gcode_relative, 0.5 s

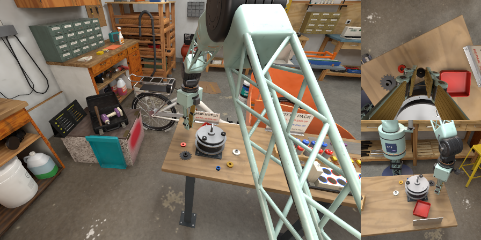R 801 472 109, 0 -1 -100, 91 -42 0, 23. Base. Camera 61 241 732, 74 29 -60, 36 -93 0

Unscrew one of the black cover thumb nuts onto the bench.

G91 G1 X0.4 Y1.0 Z-63.4 A0.2 B-0.3 C-30.7 S0.0
